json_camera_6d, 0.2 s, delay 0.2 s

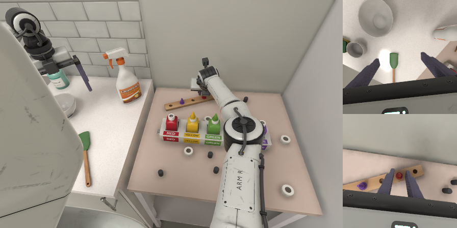R 166 -106 912, 13 12 98, 99 7 -14, 34. L -372 -71 670, 5 65 76, 84 -44 32, 128. Base. Camera 1538, -6 -65 -76
{"right": {"position": [0.166, -0.106, 0.912], "rotation": [0.087, -0.991, 0.106, 0.988, 0.072, -0.136], "gripper": 0.034}, "left": {"position": [-0.372, -0.071, 0.670], "rotation": [-0.545, -0.616, 0.569, 0.836, -0.443, 0.322], "gripper": 0.128}, "base": [0.000, 0.000, 0.000]}

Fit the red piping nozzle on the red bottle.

{"right": {"position": [0.167, -0.098, 0.922], "rotation": [0.086, -0.991, 0.105, 0.988, 0.072, -0.136], "gripper": 0.034}, "left": {"position": [-0.372, -0.071, 0.670], "rotation": [-0.545, -0.616, 0.569, 0.836, -0.443, 0.322], "gripper": 0.128}, "base": [0.000, 0.000, 0.000]}
